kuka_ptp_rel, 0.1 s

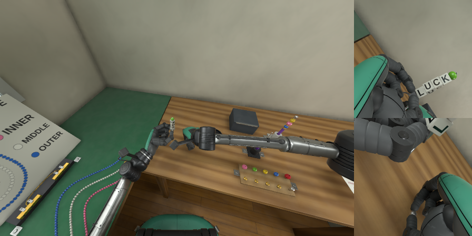R joints 73 43 -95 118 27 -65 74, 453 -50 779, 0 1 -100, 96 26 0, 1, tips 17 34 107, 18 56 108, 6 44 68, -10 40 60, -21 40 55. L joints -11 8 -14 111 112 -23 -10, 452 12 892, 26 -95 19, -97 -26 1, 0, tips 18 -37 106, 19 -55 108, 7 -44 67, -10 -42 60, -22 -41 54. Torso joints 229. Base. Head 0 38. Camera 147 0 1281, 69 0 -72, 0 -100 0

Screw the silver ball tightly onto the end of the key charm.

R: PTP_REL {A1 3.13, A2 1.14, A3 0.18, A4 1.39, A5 4.31, A6 1.30, A7 -3.97}
R: GRIP(0.4)
L: PTP_REL {A1 -0.02, A2 -0.07, A3 0.03, A4 -0.09, A5 0.05, A6 -0.08, A7 -0.10}
